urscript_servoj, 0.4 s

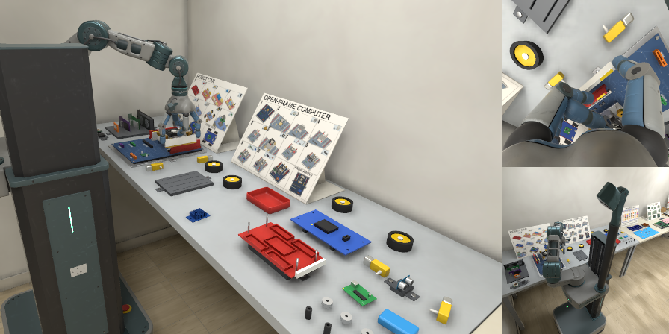R joints 11 108 45 70 1 64 -119, -12 -457 105, -1 0 -100, 100 0 -1, 0, tips 0 8 145, 74 0 161, 0 -22 98, -73 0 160. Torso joints 589. Base. Camera -1248 165 558, 73 -57 -39, -60 -80 5
servoj([0.1922, 1.8803, 0.7926, 1.2286, 0.0101, 1.1177, -2.0809])
rq_move(255)
set_thumb([0.000, 0.008, 0.145])
set_index([0.074, 0.000, 0.161])
set_middle([0.000, -0.022, 0.098])
set_ring([-0.073, 0.000, 0.160])
set_torso([0.589])
set_base([0.000, 0.000, 0.0000])

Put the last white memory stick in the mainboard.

servoj([0.1988, 1.7002, 0.8510, 1.1749, 0.0005, 1.1130, -1.9006])
set_thumb([0.000, 0.010, 0.144])
set_index([0.055, 0.000, 0.162])
set_middle([0.000, -0.024, 0.098])
set_ring([-0.053, 0.000, 0.161])
set_base([0.000, 0.000, -0.0003])
